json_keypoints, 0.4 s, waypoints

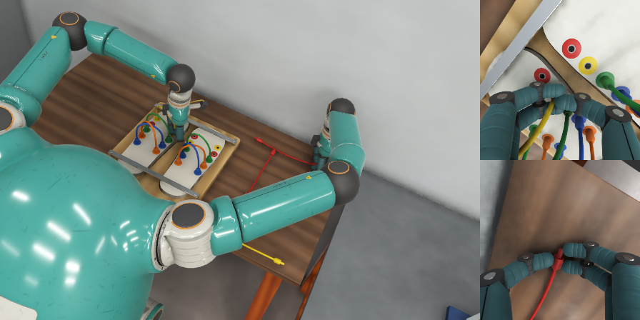R 621 -391 782, -2 -1 -100, -88 -47 2, 9, tips 0 -16 130, 12 12 131, -12 8 131. L 468 19 822, 9 7 -99, -72 -68 -11, 0, tips 0 2 126, 12 -3 130, -12 -2 130. Base. Camera -280 -398 1752, 62 17 -76, 43 -89 15
{"right": {"points": [623.2, -388.9, 901.6, 634.0, -383.8, 781.3, 608.5, -397.4, 781.9], "thumb": [0.0, -16.0, 130.2], "index": [11.5, 11.6, 130.9], "middle": [-11.5, 8.4, 131.3]}, "left": {"points": [457.7, 10.1, 940.8, 460.9, 12.2, 820.4, 475.4, 25.8, 822.7], "thumb": [0.0, 2.5, 126.2], "index": [11.5, -2.7, 130.3], "middle": [-11.5, -1.6, 129.9]}, "base": [0.0, 0.0, 0.000]}

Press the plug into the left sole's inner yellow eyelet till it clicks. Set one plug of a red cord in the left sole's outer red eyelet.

{"right": {"points": [624.5, -388.7, 900.6, 631.4, -385.8, 780.4, 613.7, -395.2, 780.8], "thumb": [0.0, -9.0, 126.2], "index": [11.5, 5.0, 127.5], "middle": [-11.5, 5.4, 128.3]}, "left": {"points": [458.8, 11.3, 923.9, 460.8, 13.3, 803.5, 475.3, 26.9, 805.6], "thumb": [0.0, 0.5, 126.2], "index": [11.5, 3.3, 127.3], "middle": [-11.5, 3.4, 127.9]}, "base": [0.8, -0.7, 0.000]}
